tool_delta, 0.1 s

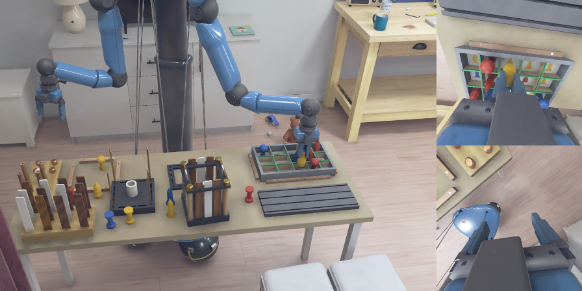R -712 1065 1664, -9 99 -6, -96 -7 28, 94. L 366 1119 1474, 0 100 0, -100 0 -7, 18. Base. Camera 1226, 1 59 81, 100 -1 0

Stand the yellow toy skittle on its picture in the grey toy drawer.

R500500500 L500500519500500500483 B500500500
